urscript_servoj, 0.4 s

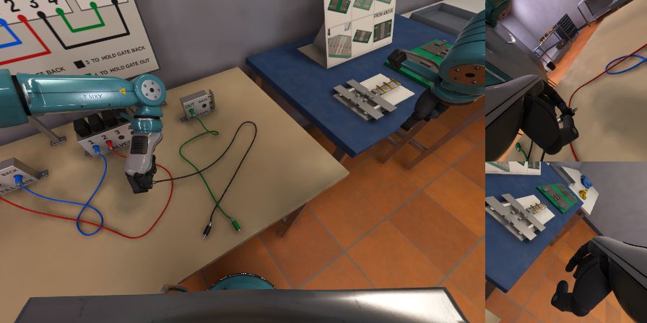R joints 94 69 -79 125 57 -111 108, 455 -382 179, 0 0 -100, 50 -87 0, 10, tips 17 29 106, 18 65 107, 6 44 74. L joints 98 33 -113 84 -54 101 46, 385 227 50, -20 3 -98, 98 -2 -20, 0, tips 18 -36 105, 19 -56 108, 7 -45 64. Torso joints 270. Base. Head -1 56. Camera 154 -1 493, 56 -1 -83, -2 -100 0
servoj([1.6454, 1.2044, -1.3802, 2.1815, 0.9943, -1.9291, 1.8764]) # right
rq_move(228) # right
set_thumb([0.017, 0.029, 0.106]) # right
set_index([0.018, 0.065, 0.107]) # right
set_middle([0.006, 0.044, 0.074]) # right
servoj([1.7076, 0.5808, -1.9739, 1.4734, -0.9419, 1.7609, 0.8049]) # left
rq_move(255) # left
set_thumb([0.018, -0.036, 0.105]) # left
set_index([0.019, -0.056, 0.108]) # left
set_middle([0.007, -0.045, 0.064]) # left
set_torso([0.270])
set_base([0.000, 0.000, 0.0000])
set_head([-0.0207, 0.9784])

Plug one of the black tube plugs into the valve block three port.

servoj([1.6439, 1.2041, -1.3811, 2.1808, 0.9935, -1.9274, 1.8770]) # right
rq_move(227) # right
set_thumb([0.017, 0.028, 0.106]) # right
servoj([1.7512, 0.4130, -2.1186, 1.3328, -1.1094, 1.9352, 0.3977]) # left
set_thumb([0.019, -0.052, 0.095]) # left
set_index([0.023, -0.038, 0.095]) # left
set_middle([0.007, -0.045, 0.063]) # left
set_base([0.000, 0.000, -0.0003])
set_head([-0.0183, 0.9758])
